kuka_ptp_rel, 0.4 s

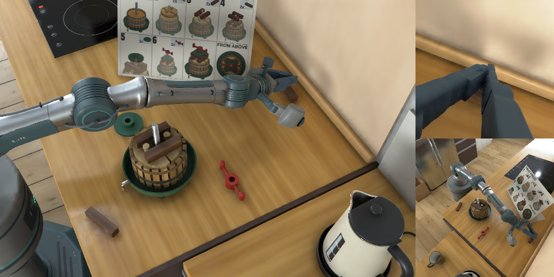R joints -2 72 33 64 21 110, 1016 108 64, 85 35 -40, 38 -93 -1, 0. Torso joints 113. Base. Camera 520 -807 1166, 14 56 -81, 97 -24 1

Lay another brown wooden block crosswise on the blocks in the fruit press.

PTP_REL {A1 -0.51, A2 -0.93, A3 3.54, A4 6.07, A5 -1.47, A6 -6.32}
